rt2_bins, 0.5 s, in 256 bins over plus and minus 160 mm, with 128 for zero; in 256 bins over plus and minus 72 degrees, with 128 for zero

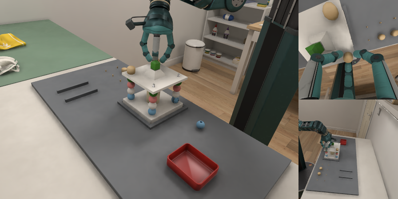R 400 182 154, 0 0 -100, -8 -100 0, 31, tips 0 -24 151, 20 12 152, -21 12 152. Base. Camera 425 835 429, -1 -83 -56, -100 -2 5

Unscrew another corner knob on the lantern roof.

0 128 129 128 128 128 57 240 128 133 128 122 125 127 134 124 126 128 128 128
